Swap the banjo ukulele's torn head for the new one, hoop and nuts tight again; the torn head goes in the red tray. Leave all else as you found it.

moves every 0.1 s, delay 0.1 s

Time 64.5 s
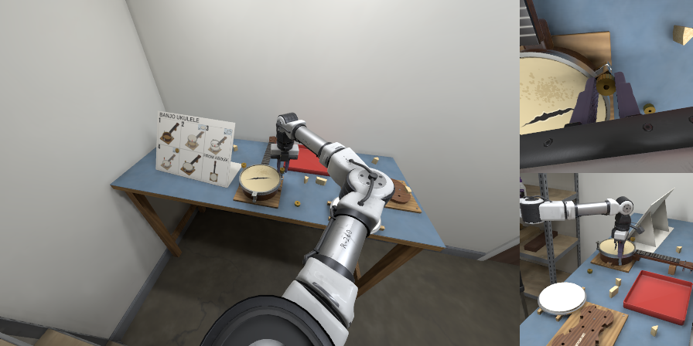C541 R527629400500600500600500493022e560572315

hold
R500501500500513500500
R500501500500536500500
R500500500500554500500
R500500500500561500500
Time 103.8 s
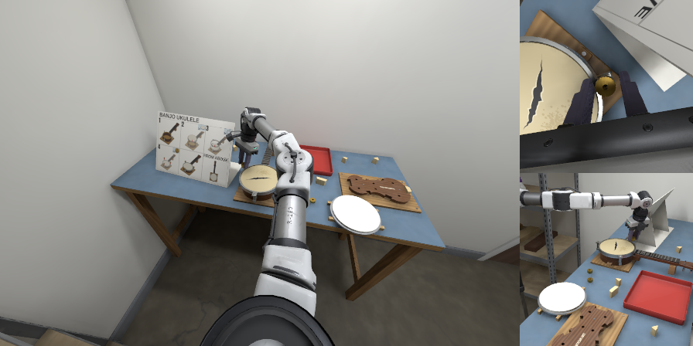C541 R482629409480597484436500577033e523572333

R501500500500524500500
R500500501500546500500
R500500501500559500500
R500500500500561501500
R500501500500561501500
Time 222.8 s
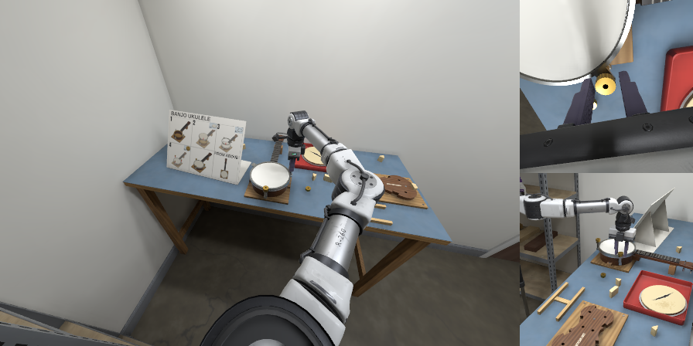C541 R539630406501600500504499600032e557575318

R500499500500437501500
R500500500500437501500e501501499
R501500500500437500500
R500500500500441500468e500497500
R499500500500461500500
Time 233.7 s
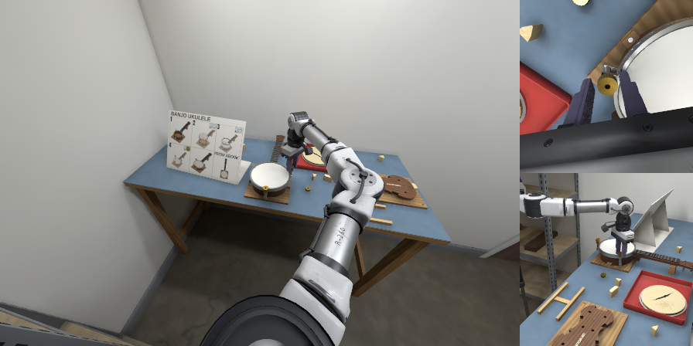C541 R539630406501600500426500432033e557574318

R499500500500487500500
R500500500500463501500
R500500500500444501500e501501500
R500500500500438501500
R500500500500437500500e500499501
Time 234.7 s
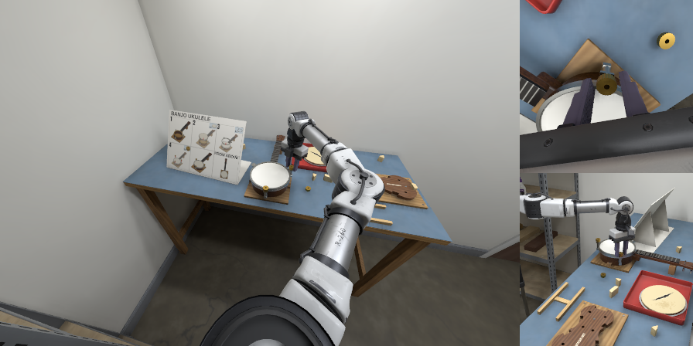C541 R539630406500600500575500434033e557575318

R500500500500437500500e500498501
R500501500499437500500
R500500500499437500500
R500500500499437501500e499500501
R500500500500437501500
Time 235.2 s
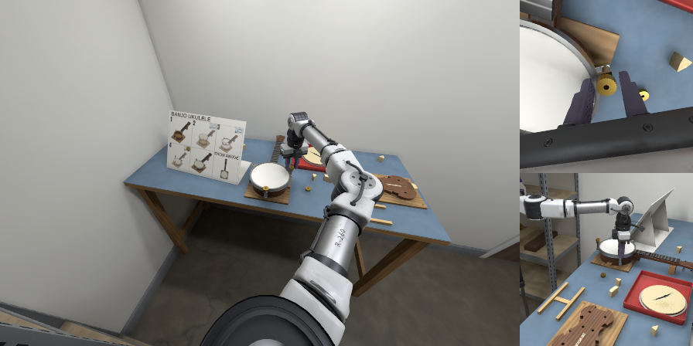C541 R539631406501600500592499539033e557576318

R500500500500436500500e500498501
R500500500500436500500
R500499500500437500500
R500500500499437501500e499500501
R500500500499437500500
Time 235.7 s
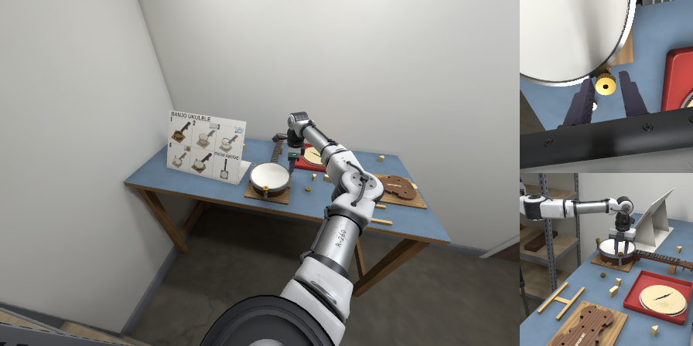C541 R539630406501600501504499600033e557576318

R500500500500437500500e501499499
R500500500500437501500
R501500500499437501500e499499501
R500500500499437500500
R500500500500450500467
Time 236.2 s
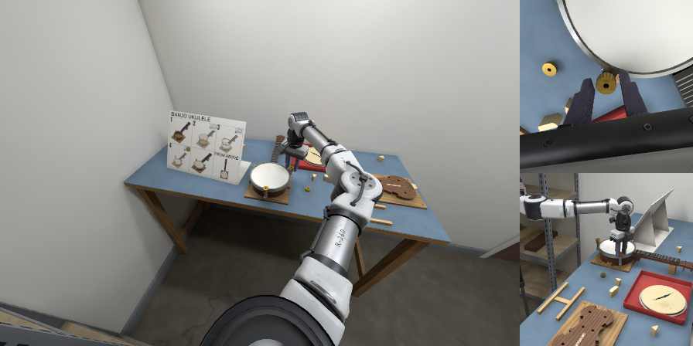C541 R539631406500600500412500547033e557576318

R500501500500474500500
hold
hold
hold
hold
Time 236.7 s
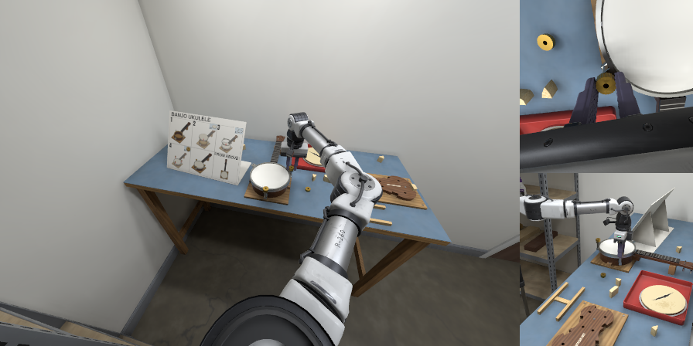C541 R539631406501600500401501515023e557577318

hold
hold
R500500500500513500500e500496499
R500500500500537500500
R500500500501556500500
R500500500501562499500e501499499
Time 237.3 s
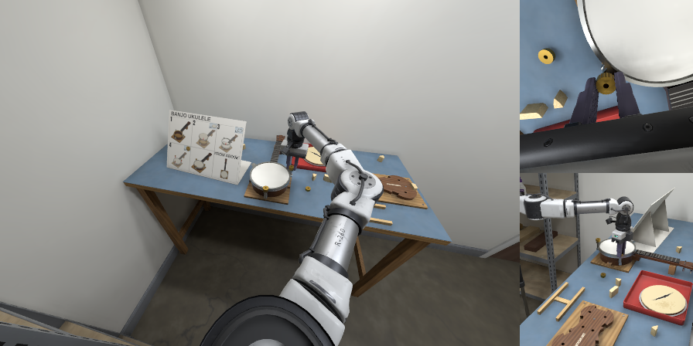C541 R539630406500600500411500547022e557575318

R500500500501563499500
R500500500500563499500
R500500500500563499500e499499501
R499500500500563499500
R499500501501563499500e500497499
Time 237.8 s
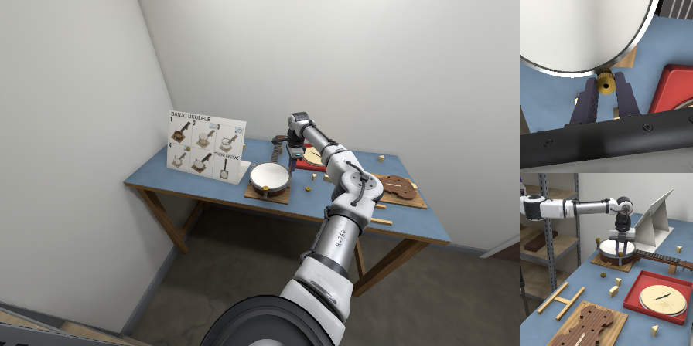C541 R539631406500600500503500600022e557577318

R499500501501563499500
R500500501501563499500e500499500
R500500501501563500500
R500500502501563499500e499497500
R500500502501564499500
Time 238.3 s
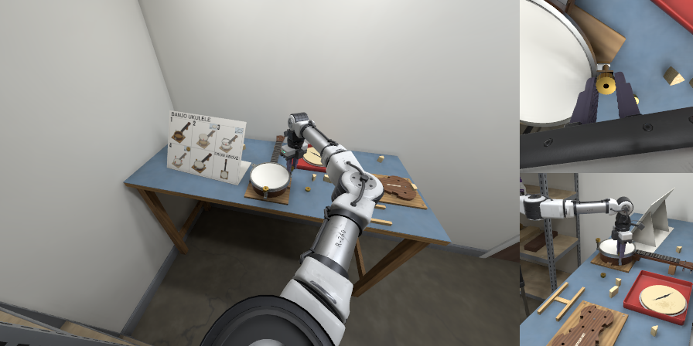C541 R539631406500600500591500541022e557576318

R500500502501564499500
R500500502501563499500e500499500
R500500502501563499500
R501500502501563498500e500497499
R501500502501563498500
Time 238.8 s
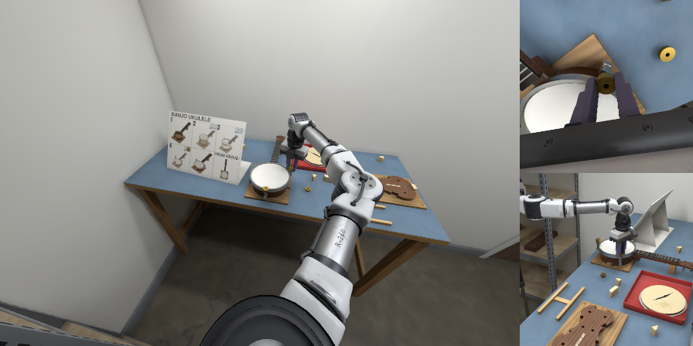C541 R538631406499600500576500435022e557576318

R501500502501563498500e500498499
R501500501501564499500
R501500501500564499500e499496500
R501500501500563499500
R501500501500563499500
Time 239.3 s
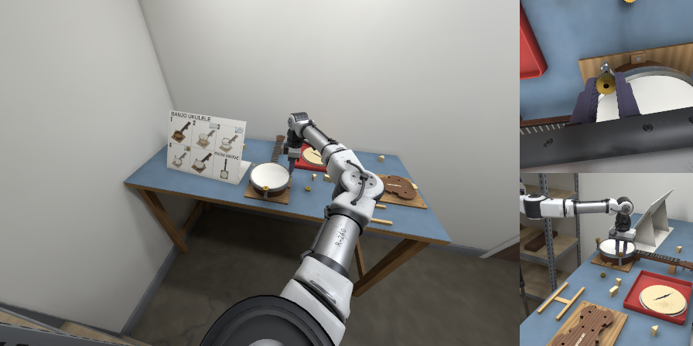C541 R538631406500600500474500403022e557575318

R501500501500550499500e499497500
R501500500500526499500
R501500500500508499500
hold
hold
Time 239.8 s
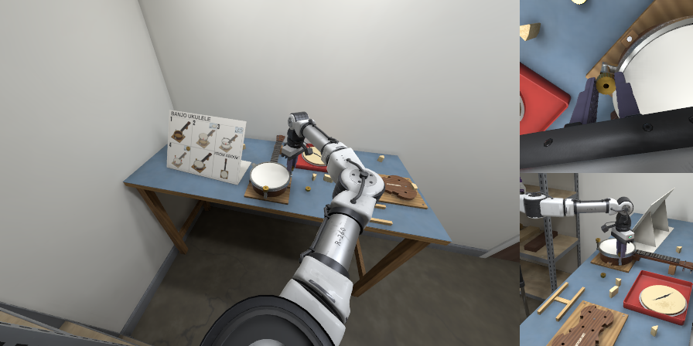C541 R538631406500600500426500433022e557574318

R501500500500500499510
hold
hold
hold
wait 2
R500500500500486500500
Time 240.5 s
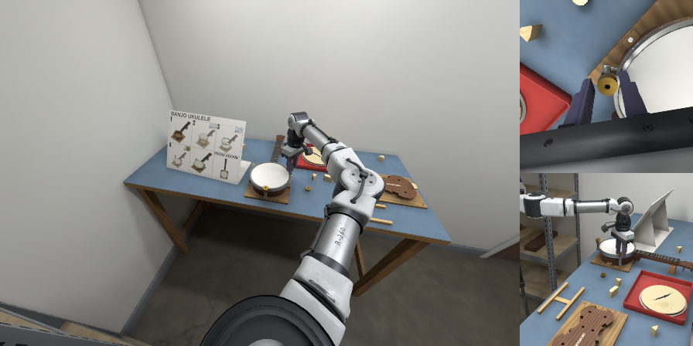C541 R539631406501600500426501433032e557574318

R500500500500462500500
R500500500500444501500e501502500
R499500500499438501500
R500500500499437500500e499499500
R500501500500437500500
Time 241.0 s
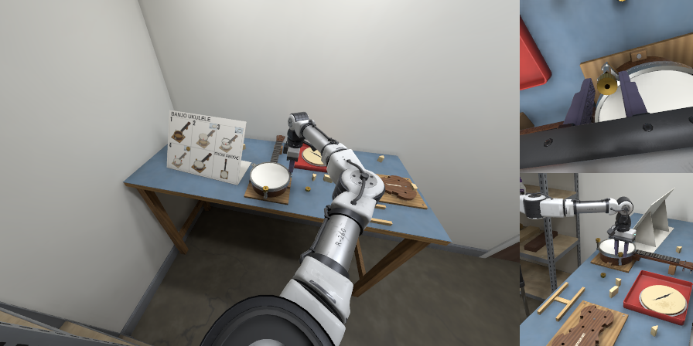C541 R539631406500600500484500401032e557575318

R500500500500437501500e501501500
R500500500499437501500
R500500500499437500500e499498500
R500501500500437500500
R500499500500437501500
